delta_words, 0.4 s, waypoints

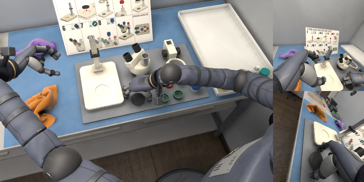R 23 843 473, 0 100 1, -97 0 25, 77, tips 15 1 124, 23 92 126, 7 93 125, -10 40 66, -21 39 60. L -255 624 476, 73 67 15, 20 0 -98, 56, tips 15 -12 124, 24 -82 125, 7 -82 125, -10 -40 66, -21 -39 59. Base. Camera 1671, 2 86 52, 100 -2 0

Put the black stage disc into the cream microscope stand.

R right 0 tipnear 1 close 27t500515500i500488500m500485500r500500500l500499500 L right 0 open 1t500500500i500500500m500500500r500500500l500500500 B500500501
